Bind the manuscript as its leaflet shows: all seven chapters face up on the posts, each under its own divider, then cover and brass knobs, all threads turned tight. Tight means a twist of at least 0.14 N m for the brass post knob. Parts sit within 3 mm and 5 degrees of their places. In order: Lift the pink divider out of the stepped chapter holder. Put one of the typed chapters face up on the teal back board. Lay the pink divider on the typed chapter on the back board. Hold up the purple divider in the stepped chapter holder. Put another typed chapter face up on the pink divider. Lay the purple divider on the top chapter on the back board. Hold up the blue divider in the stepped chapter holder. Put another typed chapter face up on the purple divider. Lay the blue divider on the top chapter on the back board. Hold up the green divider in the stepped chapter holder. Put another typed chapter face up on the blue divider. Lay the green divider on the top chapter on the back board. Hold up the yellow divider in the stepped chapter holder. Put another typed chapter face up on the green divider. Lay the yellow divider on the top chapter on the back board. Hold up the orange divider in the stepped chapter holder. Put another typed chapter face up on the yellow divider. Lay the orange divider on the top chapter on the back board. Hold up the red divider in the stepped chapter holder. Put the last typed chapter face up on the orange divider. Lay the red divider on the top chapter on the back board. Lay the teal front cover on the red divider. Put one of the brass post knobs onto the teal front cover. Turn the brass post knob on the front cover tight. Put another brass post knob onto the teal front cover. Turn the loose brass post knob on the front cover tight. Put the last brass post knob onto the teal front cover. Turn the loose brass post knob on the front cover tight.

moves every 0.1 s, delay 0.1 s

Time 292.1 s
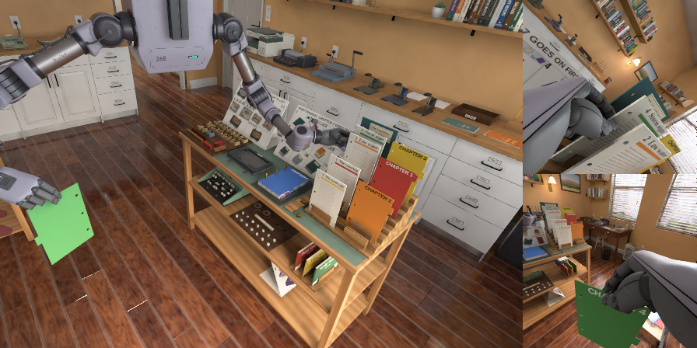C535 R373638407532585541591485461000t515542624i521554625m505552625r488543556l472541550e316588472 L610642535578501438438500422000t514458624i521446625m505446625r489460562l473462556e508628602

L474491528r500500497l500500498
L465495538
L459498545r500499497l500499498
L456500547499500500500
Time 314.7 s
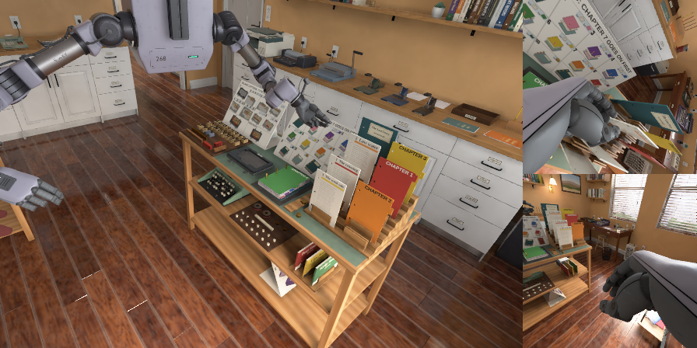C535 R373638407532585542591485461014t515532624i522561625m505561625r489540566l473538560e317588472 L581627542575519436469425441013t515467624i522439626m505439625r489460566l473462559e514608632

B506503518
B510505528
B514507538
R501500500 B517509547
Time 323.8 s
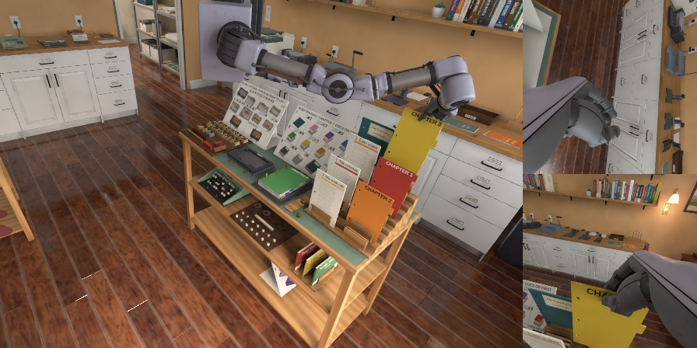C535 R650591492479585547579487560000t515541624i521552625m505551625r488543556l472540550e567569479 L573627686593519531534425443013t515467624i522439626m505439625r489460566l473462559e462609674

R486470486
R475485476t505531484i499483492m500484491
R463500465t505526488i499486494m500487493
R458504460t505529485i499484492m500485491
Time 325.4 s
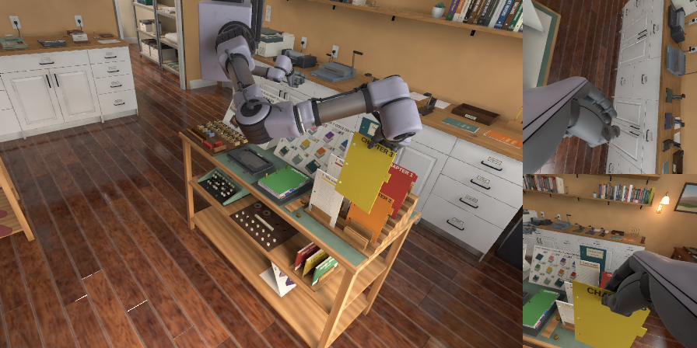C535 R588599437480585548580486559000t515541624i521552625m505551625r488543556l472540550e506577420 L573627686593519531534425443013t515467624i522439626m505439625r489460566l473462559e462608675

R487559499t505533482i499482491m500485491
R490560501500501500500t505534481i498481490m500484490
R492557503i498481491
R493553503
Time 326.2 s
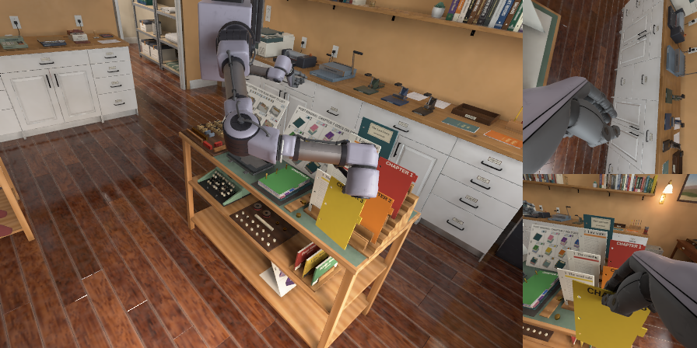C535 R580638438480585549580486558000t515541623i521552625m505551625r488543556l472540550e497588423 L573627686593519531534425443013t515467624i522439626m505439625r489460566l473462559e462609674

Rt504524489i499486494m500489494
R500500500
hold
hold
hold
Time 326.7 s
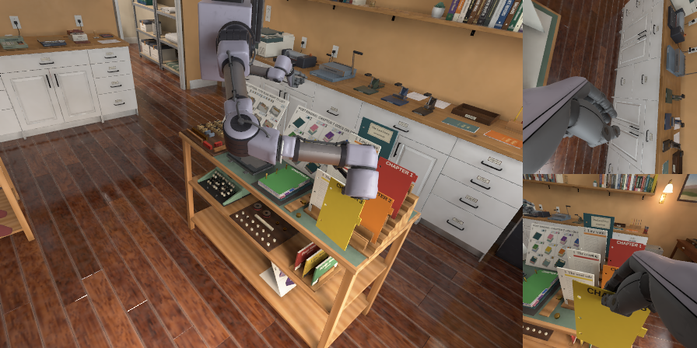C535 R581638438480585548580486558000t515540624i521552625m505551625r488543556l472540550e497589423 L573627686593519531534425443013t515467624i522439626m505439625r489460566l473462559e462608674

R500499501
hold
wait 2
B499500498
B497499491
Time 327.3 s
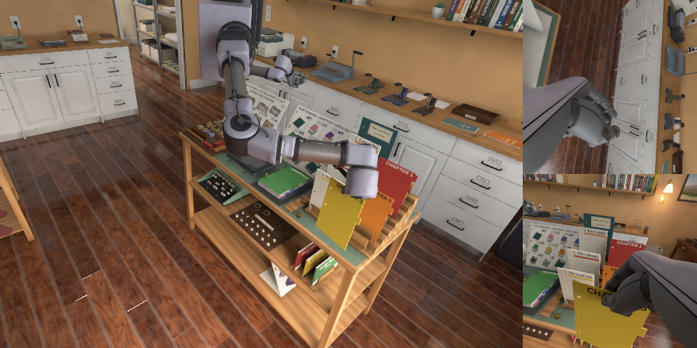C535 R580638438480585548580486558000t515540624i521552625m505551625r488543556l472540550e497588423 L573627686593519531534425443013t515467624i522439626m505439625r489460566l473462559e462608674

B493497481
B489495471
B485494462
Rm500490495 B482493453
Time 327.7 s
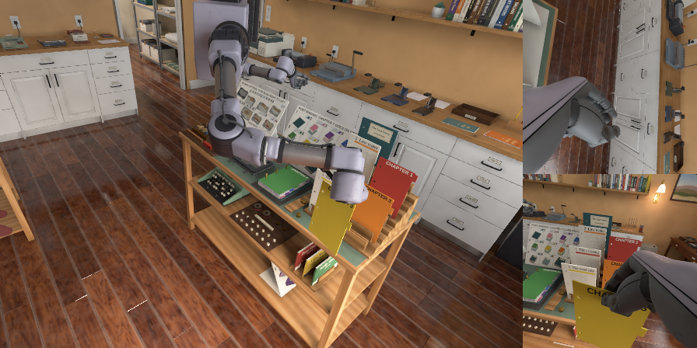C535 R570638430483585550584486553000t515540624i521552625m505551625r488543556l472540550e488588421 L578627678595519525530425441013t515467624i522439626m505439625r489460566l473462559e465608674

B479492445
B476491438
B473490430
B471490425
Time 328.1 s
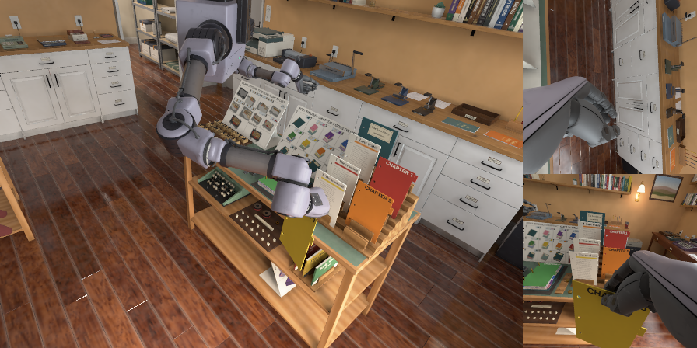C535 R538638412492585552591486538000t515540624i521552625m505551625r488543556l472540550e458588417 L587626656598519509520425437013t515467624i522439626m505439625r489460566l473462559e475609670

B470490422
B469489417
B468489416
B468489417
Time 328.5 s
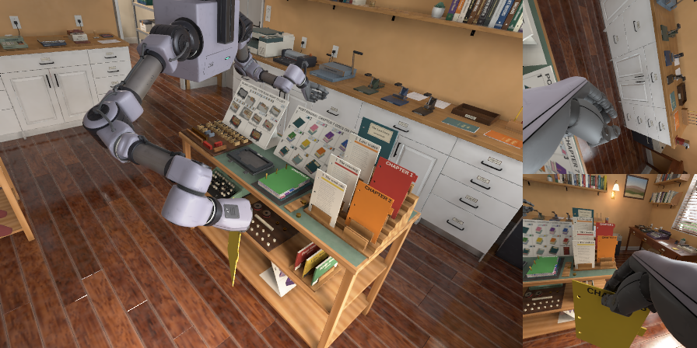C535 R490638397504585552598486516000t515540624i521552625m505551625r488543556l472540550e414588420 L594627622597519486505425434013t515467624i522439626m505439625r489460566l473462559e488609663

B469489418
R500501501 B470489420
R500500500500500500500 B471490423
B471490425
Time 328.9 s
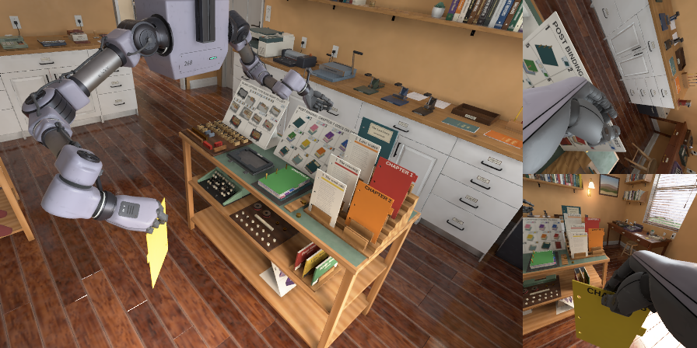C535 R439638394516585550599486492000t515540624i521552625m505551625r488543556l472540550e370588434 L594627588591519464490425435013t515467624i522439626m505439625r489460566l473462559e500609652

B473491431
B476491438
Rt504527487i499485493m500489494 B480492447
Rt503525488m500490494 B483493453
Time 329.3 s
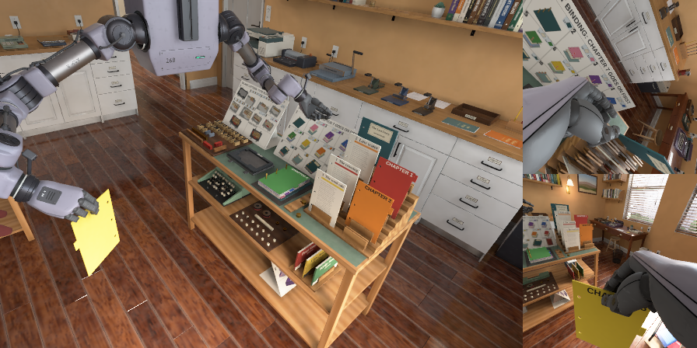C535 R397638400526585546595485473000t515540624i521552625m505551625r488543556l472540550e336588454 L587627561583519447477425438013t515467624i522439626m505439625r489460566l473462559e507609642

Ri499486493 B487495463
Rm500490495 B490496472
B494498483
hold
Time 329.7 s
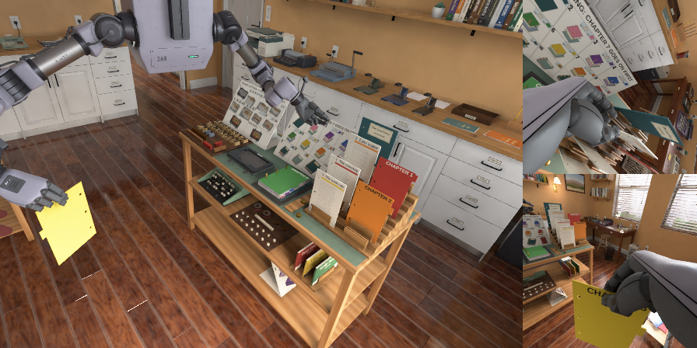C535 R378638406530585543592485464000t515540624i521552625m505551625r488543556l472540550e320588468 L582627548577519439471425440013t515467624i522439626m505439625r489460566l473462559e511609635

hold
hold
hold
R500500500
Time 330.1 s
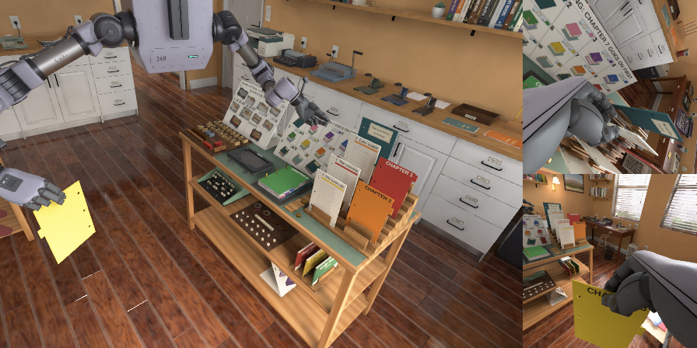C535 R376638407530585543592486464000t515541624i521552625m505551625r488543556l472540550e318588470 L581627547576519438471425441013t515467624i522439626m505439625r489460566l473462559e512608634

hold
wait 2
L500503502501497496500
L500508504502493492500
L499517507503488485500
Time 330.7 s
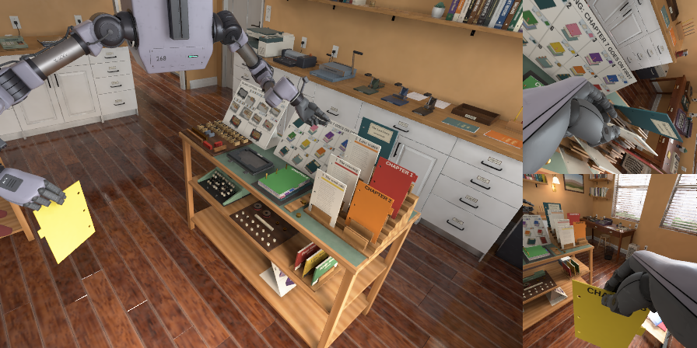C535 R376638407530585543592486464000t515541624i521552625m505551625r488543556l472540550e318588470 L582627547578517439470426440013t515467624i522439626m505439625r489460566l473462559e509611633

L499524509505484479500
L496529505508484478500
L493530498510487480500
L492529493511491484500
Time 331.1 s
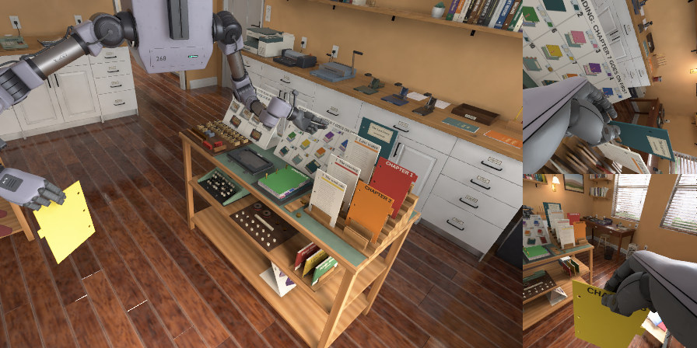C535 R376638407530585543592486464000t515541624i521552625m505551625r488543556l472540550e318588470 L581635551590500457466439428013t515467624i522439626m505439625r489460566l473462559e487630617

L491528490511494488500
L489529484512497490500
L488531478513499492500
L488529476513501494500
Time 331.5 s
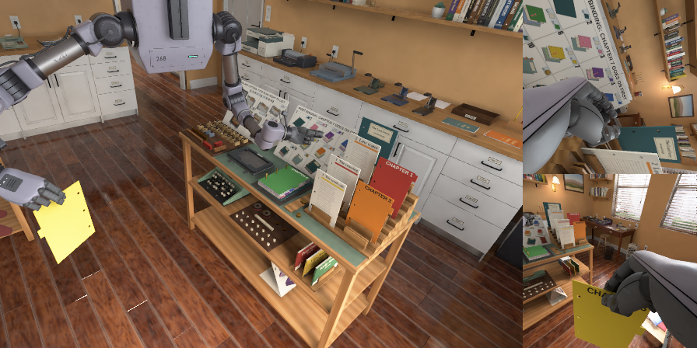C535 R376638407530585543592486464000t515541624i521552625m505551625r488543556l472540550e318588470 L578647547593488465463459417013t515467624i522439626m505439625r489460566l473462559e478636604

L490523477511503496500
L491524473511505498500
L489528465512507498500
L487531456513509499500
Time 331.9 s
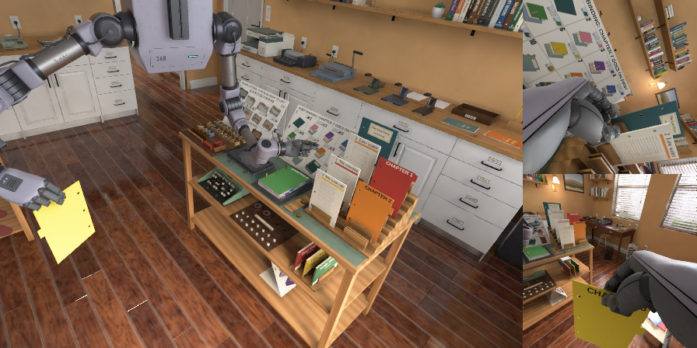C535 R376638407530585543592486464000t515541624i521552625m505551625r488543556l472540550e318588470 L573658536591487460458477412013t515467624i522439626m505439625r489460566l473462559e476638593

L487531453513511500500
L488529453512511501500
L490525457511511501500
L492518467508509501500
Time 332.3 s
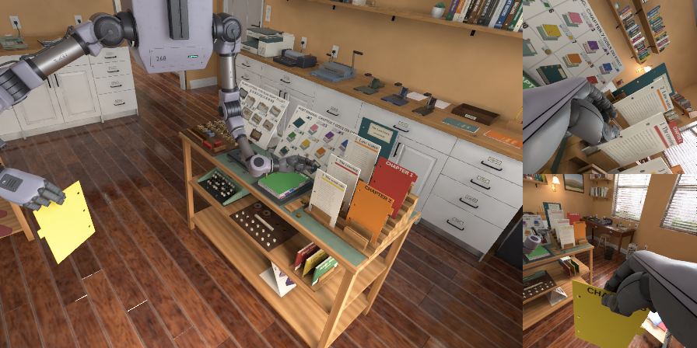C535 R376638407530585543592486464000t515541624i521552625m505551625r488543556l472540550e318588470 L567671517584495446446493416013t515467624i522439626m505439625r489460566l473462559e477639579

L495512480505506501500
L498506491
hold
L500500500501501500500
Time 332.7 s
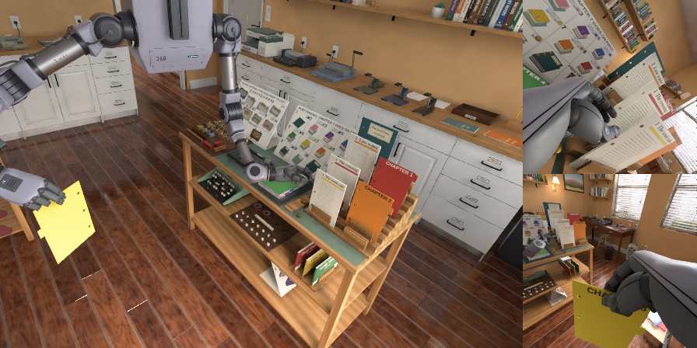C535 R376638407530585543592486464000t515541624i521552625m505551625r488543556l472540550e318588470 L564677506579500439439500421013t515467624i522439626m505439625r489460566l473462559e479638573

L500500501
hold
L501500499
L504500495
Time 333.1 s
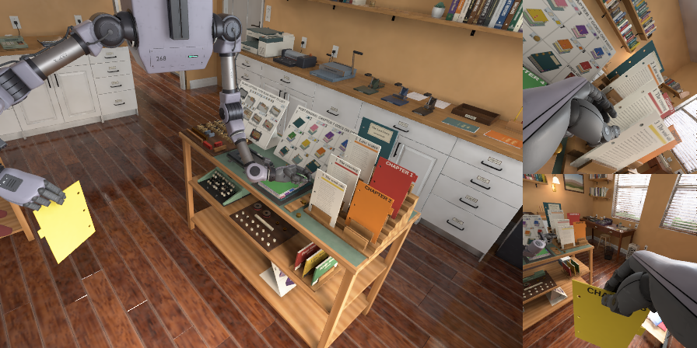C535 R376638407530585543592486464000t515541624i521552625m505551625r488543556l472540550e318588470 L564677506579500438438500421013t515467624i522439626m505439625r489460566l473462559e478638573

L509499491
L513499487
L515500485
L514500486499500501500
